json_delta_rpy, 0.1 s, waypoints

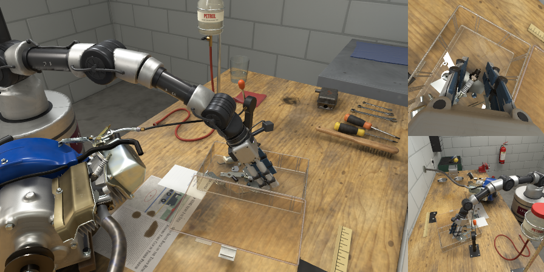R 748 -368 36, 54 -14 -83, -26 -97 0, 44. Camera 438 -1006 637, 16 82 -55, 98 -19 -1

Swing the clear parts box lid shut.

{"arm": {"position": {"x": -0.9, "y": -1.9, "z": 21.3}, "rotation": {"roll": 0.0, "pitch": 0.0, "yaw": 0.5}}}
